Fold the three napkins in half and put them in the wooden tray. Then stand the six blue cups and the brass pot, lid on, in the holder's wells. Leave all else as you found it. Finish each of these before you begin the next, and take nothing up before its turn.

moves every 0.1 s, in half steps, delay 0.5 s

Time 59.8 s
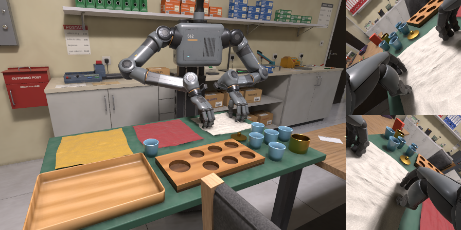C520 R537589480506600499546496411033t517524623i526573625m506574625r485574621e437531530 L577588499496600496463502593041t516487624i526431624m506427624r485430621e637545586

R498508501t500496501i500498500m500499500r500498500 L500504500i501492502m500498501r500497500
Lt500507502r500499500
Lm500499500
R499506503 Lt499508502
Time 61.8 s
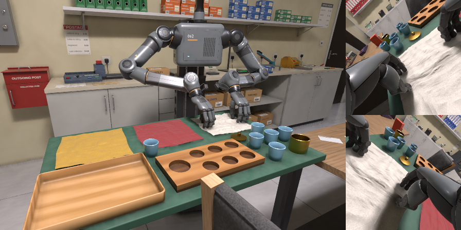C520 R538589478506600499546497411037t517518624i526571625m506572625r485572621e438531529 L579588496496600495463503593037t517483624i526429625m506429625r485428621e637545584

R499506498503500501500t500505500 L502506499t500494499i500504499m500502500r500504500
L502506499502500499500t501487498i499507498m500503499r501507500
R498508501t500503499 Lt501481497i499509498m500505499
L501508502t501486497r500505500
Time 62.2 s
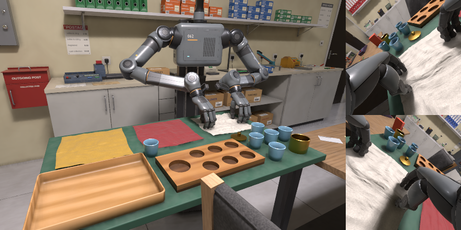C520 R538589478505600501546499411039t516517624i526571625m506572625r485572621e439531527 L579588495496600498463500593040t516486624i526429625m506429625r485428621e637545583

Rt501503499 L501506502t500494499r500503500
Lt499509502i501491502m500497501r499493500
Rt500500501
Rt500499500 Lm500496501
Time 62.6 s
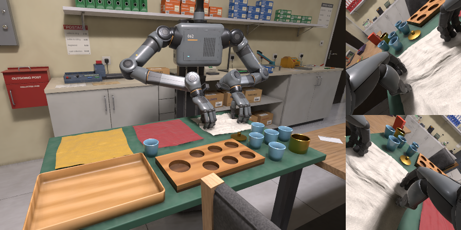C520 R538589478504600502547500412034t516521624i526571625m506572625r485572621e439531527 L579589495495600499463499593029t517478623i525434624m506430624r486433621e637545583

Rt500499500 Lt500505501m500496502
Li500496500
Li500497501m500497502r500501500
Rt500503500i500498500m500499500r500495500 Li500498500
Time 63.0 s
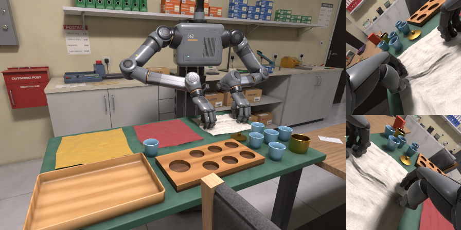C520 R538589478504600502547500412032t517523623i526571625m506571624r485572621e439531527 L579589495495600499463500593023t517473623i525434624m506431624r486433621e637545583

Rt500509499i500495499m500498500 Li500501500
R498508501t501514497i499492498m500496499r500495500
Rt501513497m500495499r500497500
R498508501t501505499i500497500r500497500 Li500501500
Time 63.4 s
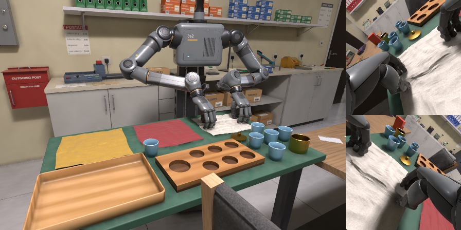C520 R538589478504600502547500412033t517522623i526571625m506571624r485572621e439531527 L579588495495600499463500593030t517476623i526429625m506430624r485428621e637545583

R498508501t500498501i500501501m500497500 Lt500501500m500497501r500501500
Ri500501501m500497500r500498500 L501506502t500497500i500502500m500500501r500505500
Rt499496501r500498500 Lt501491498i500505499m500502500r501506500
Rt499497501i500501500 Lt501486497i499507498m500504499
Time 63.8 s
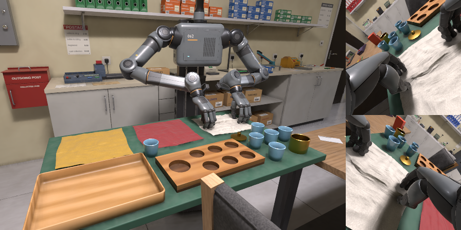C520 R538589478504600502547500412019t517532622i525565623m506571624r486566621e439531527 L579588495495600499463500593030t517477624i526429625m506431624r485429621e637545583

Rt499497501 Lt501487497i499507498m500504499r500503500
R497510503t500497501m500498501r500499500 Lt500495499i500503500r500502500
R497508503i500501501 L499506503t500501501i500500501r500502500
Rt500499500i500499500m500498500 Lt500502501i500500501m500503500r500502500
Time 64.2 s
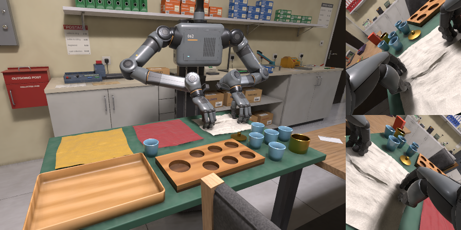C520 R538589478504600502547500412018t518533622i525565624m506569624r486564621e439531527 L579588495495600499463500593029t517476624i526431625m506431624r486432621e637545583

Rm500497500 Lt500502501r500502500
L499506503t500502501i500499500r500502500
Rt500499500 Lt500503501r500502500
Rt500504499i500498500m500496500 Lr500501500
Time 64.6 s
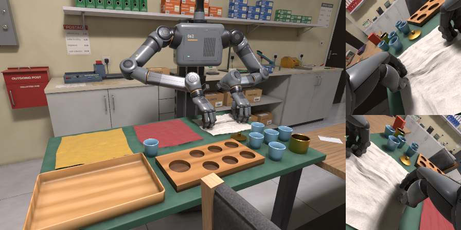C520 R538589477505600502547499412020t517531623i525566624m506569624r486562621e439531527 L579589495496600499463500593012t518464621i525437623m506432624r486436621e637545583

Rt501509498i500495499m500495499 L499508503t500503501m500502501r500498500
Rt501513496i499493498m500494499 Lt499504501i500499501m500501501r500496500
R497508503m500494499r500499500 Lt499505501i500498501r500495500
Rt500503499i500498499 Lt499505501
Rt499497502i500502501r500498500 L498506505t499504501i500500501m500500501r500500499
Rt500499501i500500501 Lt499500500i500501500r500504500
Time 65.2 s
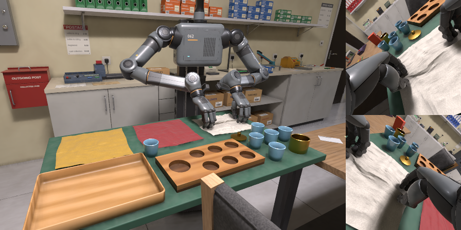C520 R538589477504600502547499412018t517532622i525564624m506569624r486562621e439531527 L579589495496600498463500593016t517467623i525436624m506433624r486439621e637545583

R497508503m500496500 L499508503t500494499i500504499m500502500r500505500
Rt500501500i500499500r500499500 Lt501491498i500505498m500503499r500505500
Rt500498501i500501500m500497500r500498500 L499506503t501493499
Rt499495502i500502501m500497500 Lt500498500i500501500m500502500
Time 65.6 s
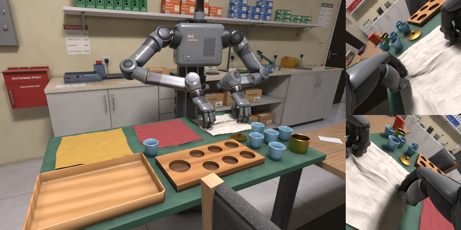C520 R538589477504600502547500412003t518542619i525558622m506565623r486561621e439531527 L579588495496600498463500593018t517470623i525435625m506434624r486434621e637545583

Rt499495502i500502501 Lt500501500
Rt500499500i500500501m500497500 L499506503t500497499i500502500m500503500
Rt500501500i500499500m500496500r500499500 Lt501495498i500503499m500504499r500501500
Rt500501500 L499508503t500496499
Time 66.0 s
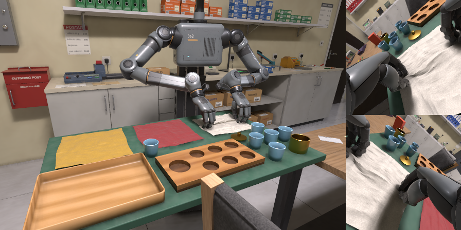C520 R538589477504600502547499412005t518541620i525558623m506565624r486560621e439531527 L579589495496600498463500593011t517465622i525439624m506434624r486440621e637545583

Rt500499501m500497500 Lt500499500i500501500m500503500
R497508503t500503499i500498499m500496499r500499500 L498506505t500495498i500503499m500504499
Rt501505498i500497499m500495499 Lt501490496i500505498m500505499
Lt501491497r500501500
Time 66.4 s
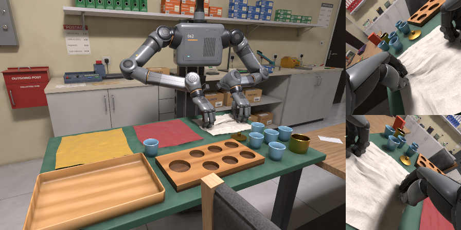C520 R538589477504600502547499412009t517537622i525560624m506565624r486558621e439531527 L579589495496600498463500593008t517463622i525440624m506434624r486441621e637545583

L499506503t501494498i500504499
Rt501507498i500496499m500495499 Lt502488495i499508497m500505499
R497508503t501511496i500494498m500494499 L499506503t502487495i499509497m500505499
Lt502488495
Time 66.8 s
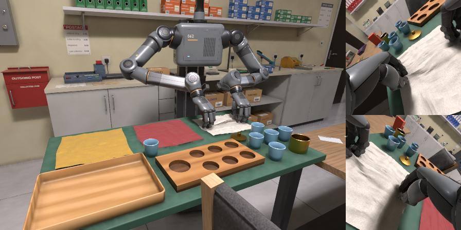C520 R538589477504600502547499412007t517538622i525558623m506564624r487557621e439531527 L579589495496600498463500593002t518458621i524443623m506436624r486442621e637545583

Rt501507497r500499500 Lt502489496r500501500
R499508503t501509497i499493498m500496499r500498500 Lt502487494i499511496m500503499r500502500
R500500500500500500500t499490504i500502502m500503502r500502500 L500500500500500500500i499511497
Rt500495502i500501500m500501501r500499500
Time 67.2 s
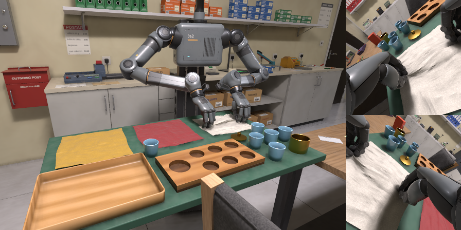C520 R538589477504600502547500412000t518544620i524556623m506561623r487557621e439531527 L579589495496600499463500593000t517456620i524443623m506440623r486442621e637545583

Rt501505499i500496499m500498500r500498500 Lm500503499
Rt502516494i499491497m500495499 Li499511496r500501500
Ri499492497
Rt500490503i500503501m500502501r500504500 Lt502488495
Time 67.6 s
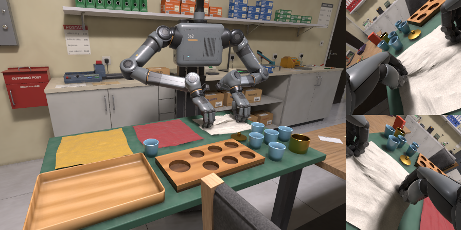C520 R538589478504600502547500412000t517545620i524556624m506558623r487556621e439531527 L579589495495600499463500593000t517456620i524443623m506442622r487444621e637545583

Rt500489503m500503502 Lt502490497i499509497m500502500
R500496500m500504502 Lt501493498i499507497
R500490500 Lt501495498r500501500
R502482499 Lt501497499i499506498m500502500
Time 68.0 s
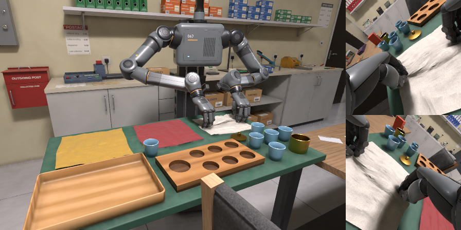C520 R538589477504600502547500412000t517546620i524555624m506555623r487554621e439531527 L579589495495600498463500593000t517455620i524443624m506442623r487445621e637545583

R500478500499500498500t500498500i500501500r500501500 Lt501499500i500505499m500501500
R498482505t500493500i501506500m500505499r499506500 Lt501500500i500504499
R495492513t500488500i501512500m500511499r499508500 Lt501501501
R494498518t500488500i501512500m500511499r499509500 Lt500502501i500503499m500499500r500501500
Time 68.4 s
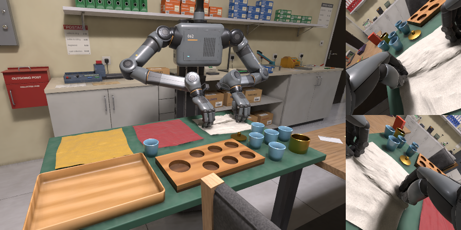C520 R538588478504600502547500412006t517536623i524558625m506559625r486558621e439530527 L579589495495600498463500593000t517455621i524443624m506442623r487445621e637545583

R493500516m500508500r499509500 Lt500503501i500502499
R496500510 Lt500504501
R498500505 Li500501500
Li500501500
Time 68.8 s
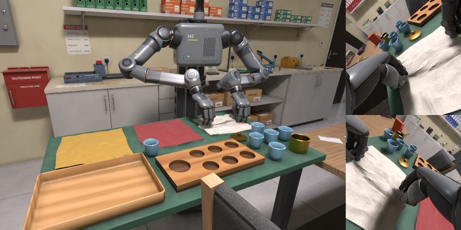C520 R538584479505600502547499412017t517530623i525563625m506564624r486563621e437529527 L579589495495600498463500593000t517456621i524443624m506442624r487446621e637545583

Lt501499500i500502500m500501500
L500502500t501497499
hold
Lt501498500
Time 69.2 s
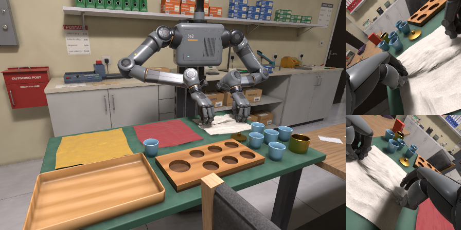C520 R537584481505600502547499412033t517522623i526571625m506571624r485572621e436529529 L579589495495600499463500593000t516459622i524443624m506441624r487447621e637545583

Lt501500500
Lt500501501i500501500m500499501
R500504500
R500510500 Lt500502501i500499500
R500516500 Li500500499
R500516500 Li500500499r500501500
R501512502 Li500500501
Li500500501
Lt500501500
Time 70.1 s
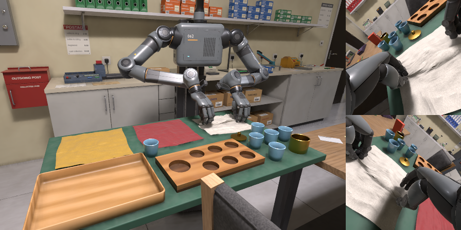C520 R537585481505600502547499412033t517522623i526571625m506572624r485572621e436530529 L579589495495600498463500593001t517460623i524444624m506441624r487447621e637545583

hold
hold
hold
R499502498
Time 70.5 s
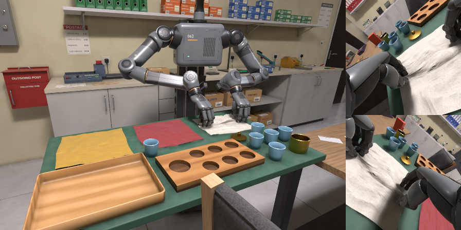C520 R537588482505600502547499412033t517522623i526571625m506572624r485572621e437531530 L579589495496600498463500593001t517461623i524443625m506442624r487448621e637545583

R500504500
R500506500
R500506500
R500506500
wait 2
